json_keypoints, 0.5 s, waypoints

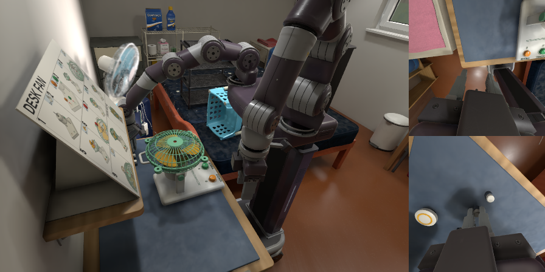R 568 -264 39, -1 0 -100, -70 -72 1, 14. L 319 310 284, -1 0 -100, -31 -95 0, 45. Base. Camera 605 650 754, -34 -74 -58, -93 37 6
{"right": {"points": [568.8, -263.9, 159.4, 579.2, -252.1, 39.2, 555.9, -276.2, 39.5]}, "left": {"points": [320.1, 310.6, 403.5, 309.2, 279.5, 283.7, 329.2, 341.1, 283.4]}, "base": [0.0, 0.0, 0.000]}

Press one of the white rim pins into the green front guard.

{"right": {"points": [565.7, -262.1, 190.7, 571.5, -255.2, 70.6, 557.6, -269.5, 70.8]}, "left": {"points": [320.4, 310.5, 403.4, 309.5, 279.4, 283.6, 329.5, 341.0, 283.3]}}
